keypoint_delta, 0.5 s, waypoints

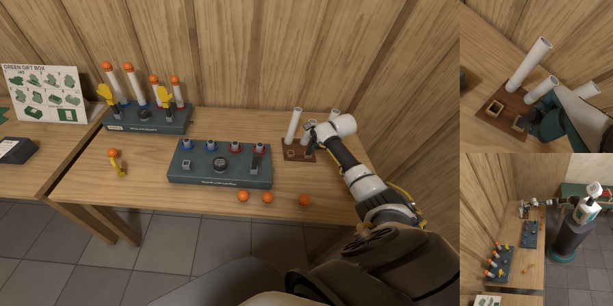R 370 620 608, 1 100 3, 11 -3 99, 8, tips 15 28 124, 17 58 126, 6 44 73, -10 40 65, -21 39 59. Base. Head -25 48. Camera 721, 0 75 66, 100 0 0

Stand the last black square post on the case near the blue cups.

R495462499500500508497500493t503529489i503474487m500500494r500500494l501500496 B500500500
